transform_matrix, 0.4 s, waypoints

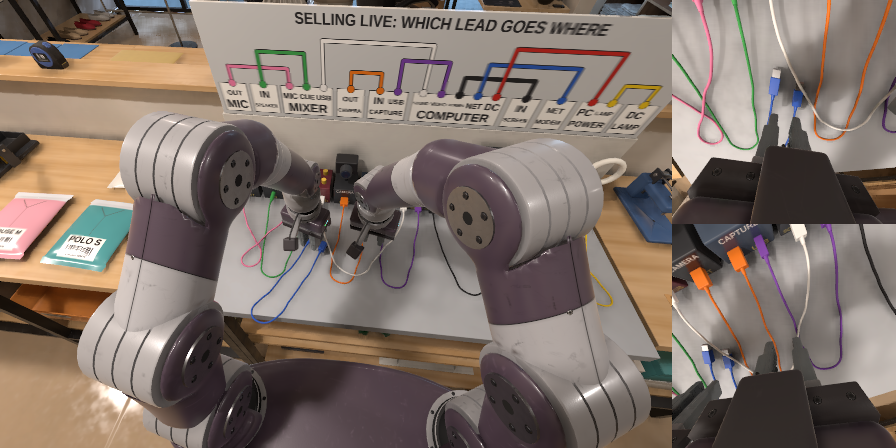R 437 -35 75, 26 -6 -96, -22 -97 0, 25. L 418 115 60, 7 -1 -100, -31 -95 -1, 18. Base. Camera 17 8 652, 61 7 -79, 11 -99 0
right matrix: 0.939 -0.223 0.260 0.437 -0.216 -0.975 -0.056 -0.035 0.266 -0.004 -0.964 0.075; gripper: 0.025
left matrix: 0.948 -0.312 0.070 0.418 -0.312 -0.950 -0.008 0.115 0.069 -0.014 -0.998 0.060; gripper: 0.018
base: 0.000 0.000 0.000

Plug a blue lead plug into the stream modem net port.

right matrix: 0.936 -0.237 0.261 0.437 -0.229 -0.972 -0.060 -0.051 0.268 -0.004 -0.963 0.075
left matrix: 0.954 -0.298 0.024 0.402 -0.298 -0.954 -0.003 0.102 0.024 -0.004 -1.000 0.057
